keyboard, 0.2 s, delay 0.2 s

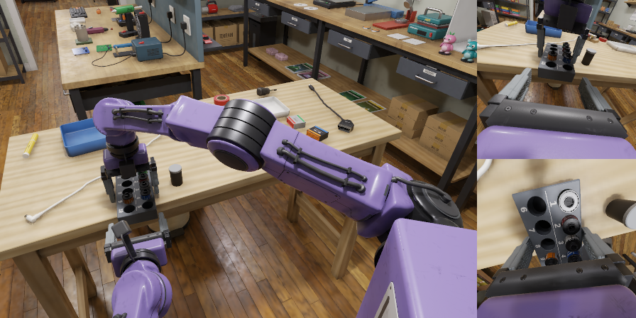R -258 548 621, 0 100 0, 95 0 31, 94. L -217 538 497, -31 21 93, 95 0 31, 94. Camera 575, 0 58 81, 100 0 0

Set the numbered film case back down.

L> r2 s1
